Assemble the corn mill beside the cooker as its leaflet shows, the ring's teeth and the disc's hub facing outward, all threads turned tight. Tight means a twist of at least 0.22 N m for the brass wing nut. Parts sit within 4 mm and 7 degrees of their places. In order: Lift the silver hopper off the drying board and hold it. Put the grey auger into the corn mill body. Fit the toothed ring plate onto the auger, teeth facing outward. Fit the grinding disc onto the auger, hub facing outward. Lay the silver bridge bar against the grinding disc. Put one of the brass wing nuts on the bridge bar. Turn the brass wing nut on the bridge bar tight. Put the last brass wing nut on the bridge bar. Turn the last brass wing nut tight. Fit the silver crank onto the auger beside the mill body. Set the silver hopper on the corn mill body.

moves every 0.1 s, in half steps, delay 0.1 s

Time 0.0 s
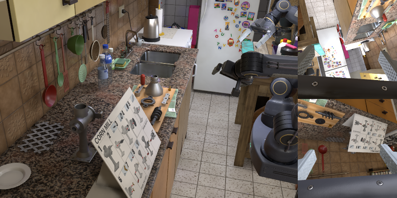C527 R617611616431565467540496408110e721600600 L578624542493557582408466517110e660591486

hold
R500494500 L500494500
R501480502e500482500 L500480500e500482500
R501464502e500464500 L501464502e500464500
R501456502e500456500 L501456502e500456500
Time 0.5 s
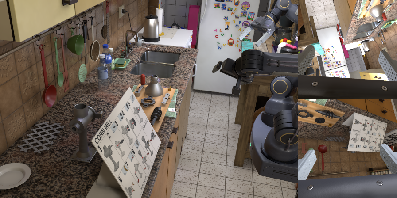C527 R617607616431565467540496408110e721596600 L578620541493557582408466517110e660588486

R500458500e500458500 L500458500e500458500
R500468500e502462499 L500466500e500460500
R500482500e502478499 L500482500e500476500
hold
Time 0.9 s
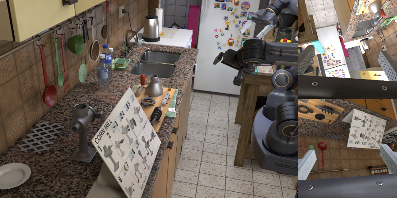C527 R617600616431565467540496408110e722588600 L578613541493557582408465517110e660580486

L501500502
hold
hold
hold
B505499501
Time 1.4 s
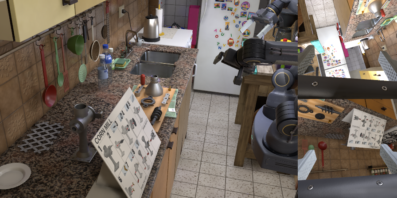C527 R617600616431565467540496408110e721589600 L579613542493557582408466517110e660580486

B514497502
B525494503
B536492504
B546490505
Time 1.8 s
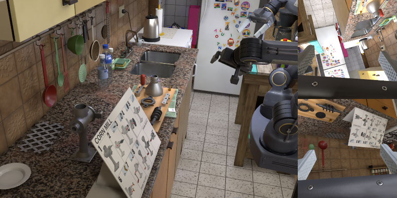C527 R610600619432565467540496408110e712588605 L572613545493557582408465516110e652580491

B555488506
B560487507
B563487507
B565487507
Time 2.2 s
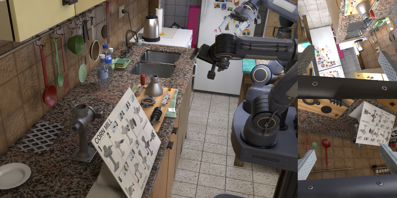C527 R588600630432565466542495409110e689589619 L551613555491557582407465514110e631580503

B564487507
B559487507
B553488507
B547490506
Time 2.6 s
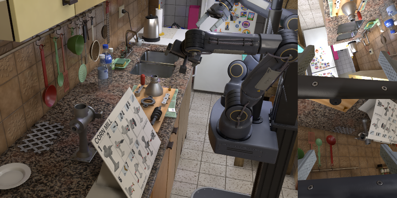C527 R562600642433565464544495410110e665589633 L527613567490557581407466512110e610580516

B538492504
B526494503
B516497502
hold
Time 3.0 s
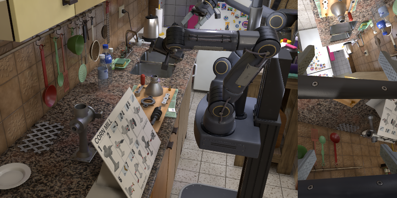C527 R548600649434565463545495411110e654589639 L514613573489557581407466511110e599580521

hold
hold
hold
hold
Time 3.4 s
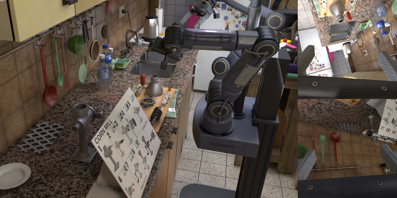C527 R548600648433565463545496411110e654589639 L514613572488557581407465511110e599580521

R490504502503496503460 L500508516496506509460
R480510501506490509460 L501518537492514518460
R461520501512480518460 L498534570486524534460
R445530503516474525460 L496548596479534548500
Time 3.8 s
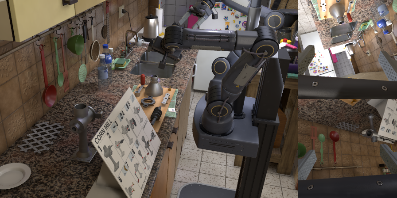C527 R545601648432563462550501413096e653587643 L514616578488559580412457519110e598580520

R433536505520470530460 L497556610474542554460
R427538505522466534460 L497560618472546556472
R427538503523466536468 L497558616474546555500
R427538503525468537500 L497558618474550555500
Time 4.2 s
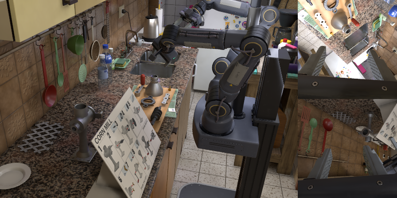C527 R531609649429554454566526429038e646583658 L513628602487569571445435553065e585578520

R427538503526470539500 L497558616473552552500
R427538503524472540500 L497558616473552550500
R427540503524472540500 L497558618473554550500
R427538503526474541500 L499558619472556548500
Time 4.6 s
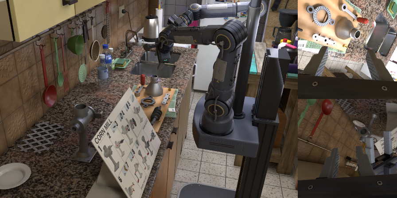C527 R515618650427542446567556452028e632579672 L512641626485578561496438578065e561576530

R425540503527476543500 L499558619472558546500
R427540503527478545500 L499560617469560544500
R427538503527480545500 L497560618469560542500
R431534502527482543500 L498560612470558538500
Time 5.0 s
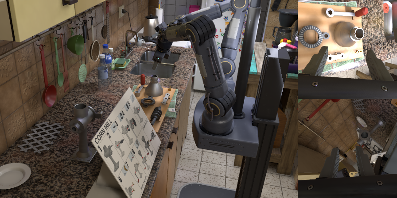C527 R498627650426530440552582476028e610576679 L512654652483585550549463579065e542579555

R437534503524484542500 L499564601471558534500
R501498498500500500500 L501498498500500500500
R511486485494504491500 L511482479503488497500
hold
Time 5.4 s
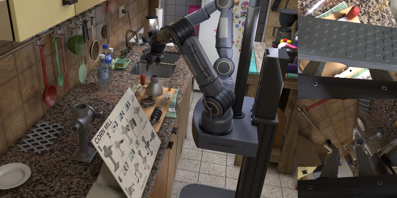C527 R494631655428528437544589488027e604576680 L507660660485586549562469572065e536582560

hold
hold
hold
R505494503
